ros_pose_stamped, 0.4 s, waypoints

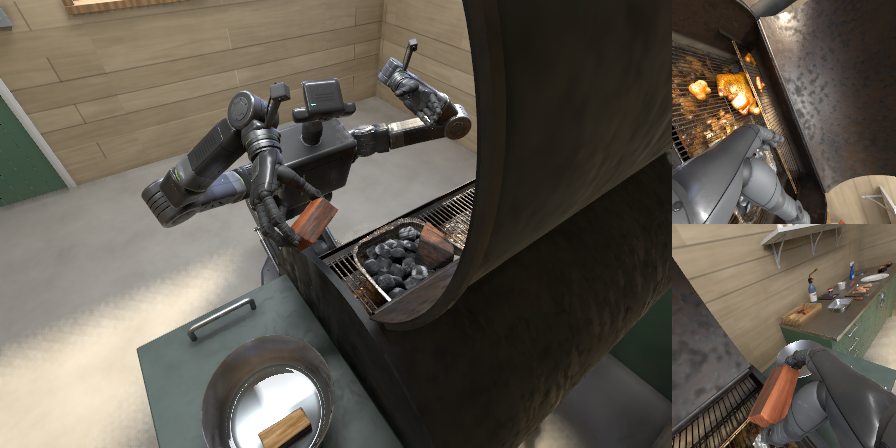R 576 -278 1233, 70 41 -58, 50 -86 0, 86, tips 14 -4 124, 24 97 125, 6 97 125, -10 43 56, -22 42 51. L 349 190 1229, 63 -77 12, -75 -57 32, 96, tips 15 12 123, 21 -106 124, 4 -106 125, -13 -107 122, -28 -104 102. Camera 933 -455 1620, -59 39 -71, 55 84 0
right_pose: {position: {x: 0.5758, y: -0.2785, z: 1.2332}, orientation: {x: -0.859, y: -0.231, z: -0.441, w: 0.120}}
right_gripper: {position: 0.0860}
right_thumb: {thumb_x: 0.0142, thumb_y: -0.0037, thumb_z: 0.1243}
right_index: {index_x: 0.0238, index_y: 0.0975, index_z: 0.1247}
right_middle: {middle_x: 0.0062, middle_y: 0.0972, middle_z: 0.1252}
right_ring: {ring_x: -0.0100, ring_y: 0.0430, ring_z: 0.0562}
right_little: {little_x: -0.0220, little_y: 0.0420, little_z: 0.0509}
left_pose: {position: {x: 0.3491, y: 0.1895, z: 1.2288}, orientation: {x: 0.638, y: -0.180, z: 0.615, w: 0.427}}
left_gripper: {position: 0.0960}
left_thumb: {thumb_x: 0.0150, thumb_y: 0.0120, thumb_z: 0.1231}
left_index: {index_x: 0.0211, index_y: -0.1056, index_z: 0.1242}
left_middle: {middle_x: 0.0039, middle_y: -0.1062, middle_z: 0.1253}
left_ring: {ring_x: -0.0126, ring_y: -0.1069, ring_z: 0.1215}
left_little: {little_x: -0.0282, little_y: -0.1044, little_z: 0.1022}

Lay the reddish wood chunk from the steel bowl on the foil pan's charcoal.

right_pose: {position: {x: 0.5777, y: -0.1746, z: 1.2067}, orientation: {x: -0.845, y: -0.313, z: -0.409, w: 0.147}}
right_gripper: {position: 0.0710}
right_thumb: {thumb_x: 0.0172, thumb_y: 0.0163, thumb_z: 0.1263}
right_index: {index_x: 0.0234, index_y: 0.0853, index_z: 0.1264}
right_middle: {middle_x: 0.0059, middle_y: 0.0893, middle_z: 0.1253}
right_ring: {ring_x: -0.0101, ring_y: 0.0432, ring_z: 0.0561}
right_little: {little_x: -0.0216, little_y: 0.0420, little_z: 0.0508}
left_pose: {position: {x: 0.3490, y: 0.1902, z: 1.2287}, orientation: {x: 0.639, y: -0.180, z: 0.614, w: 0.427}}
